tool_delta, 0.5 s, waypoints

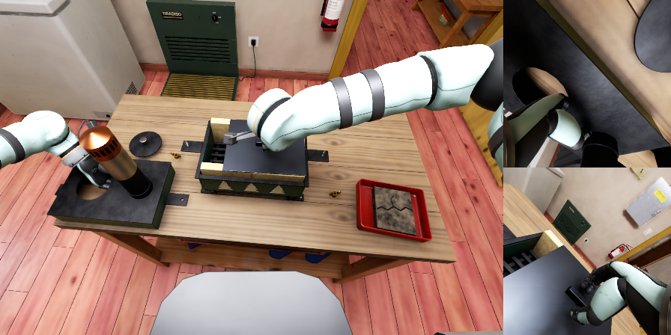R 35 435 344, 0 100 2, 7 -2 100, 31, tips 13 15 104, 20 58 106, 5 59 105. L -320 547 287, 94 29 -17, 34 -86 39, 0, tips 7 -40 99, 20 -44 105, 9 -48 107. Base. Camera 601, 0 85 52, 100 0 0

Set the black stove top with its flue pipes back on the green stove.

R565469464500519500543t500481501i500525500m500524500 L501500500501501500501t516472480i496516491m496514493 B500500500
